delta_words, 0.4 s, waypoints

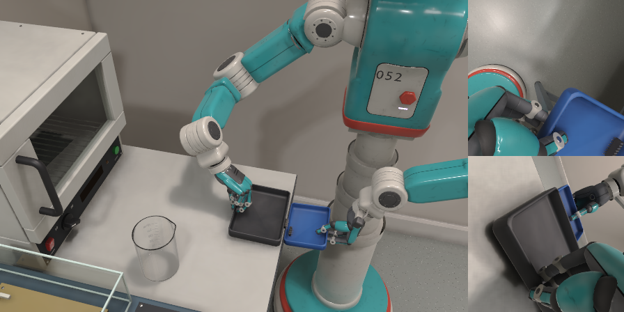R 0 652 579, -11 97 -21, 97 6 -24, 0, tips 7 28 82, 12 36 83, 0 36 82, -6 28 37, -14 27 33. L 164 683 530, -89 40 22, -34 -90 26, 0, tips 11 -25 81, 14 -34 83, 3 -34 82, -8 -33 80, -18 -33 71. Camera 671, 0 67 74, 100 1 0

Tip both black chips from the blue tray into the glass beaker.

R right 8 near 2t502522489i501487494m503491495r500500500l500500500 L right 0t499481492i498518490m500502499r500501499l503504498
